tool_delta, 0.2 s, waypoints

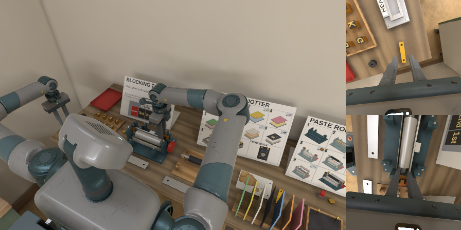R -72 874 789, 0 100 0, 46 0 89, 21. L -628 928 946, 0 100 0, -61 0 -79, 34. Base. Camera 992, -1 68 73, 100 2 0

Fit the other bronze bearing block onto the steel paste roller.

R500500508500500500490 L500500500 B500500500
